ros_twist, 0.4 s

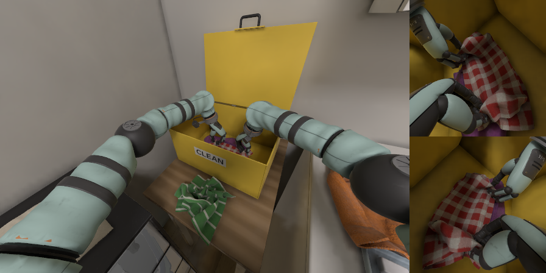R 663 43 51, -15 -30 -94, 56 76 -33, 2, tips 13 37 102, 18 51 105, 3 52 104. L 701 188 51, 2 32 -95, -10 94 32, 2, tips 11 -34 103, 17 -48 105, 4 -49 105. Base. Head 20 22. Camera 242 33 474, 72 32 -62, 33 -94 -10

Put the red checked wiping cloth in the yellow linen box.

right_twist: {linear: {x: 0.011, y: -0.003, z: -0.014}, angular: {x: 0.00, y: 0.00, z: 0.00}}
right_gripper: {position: 0.000}
right_thumb: {thumb_x: 0.000, thumb_y: 0.000, thumb_z: 0.000}
right_index: {index_x: 0.000, index_y: 0.000, index_z: 0.000}
right_middle: {middle_x: 0.000, middle_y: 0.000, middle_z: 0.000}
left_twist: {linear: {x: 0.014, y: -0.003, z: -0.012}, angular: {x: 0.00, y: 0.00, z: 0.00}}
left_gripper: {position: 0.000}
left_thumb: {thumb_x: 0.000, thumb_y: 0.000, thumb_z: 0.000}
left_index: {index_x: 0.000, index_y: 0.000, index_z: 0.000}
left_middle: {middle_x: 0.000, middle_y: 0.000, middle_z: 0.000}
cmd_vel: {linear: {x: 0.000, y: 0.000}, angular: {z: 0.000}}
head: {pan: 0.00, tilt: 0.00}
